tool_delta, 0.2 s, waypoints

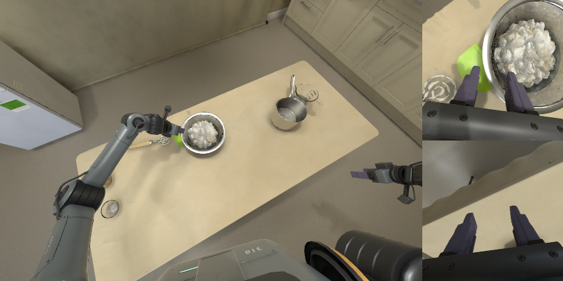R 694 661 95, -4 98 19, -98 0 -19, 55. L -182 712 345, 26 90 35, 91 -10 -41, 42. Base. Camera 1614, 0 93 36, 100 0 0

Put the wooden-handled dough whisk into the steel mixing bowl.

R500499500 L453434481497499533500 B500500500
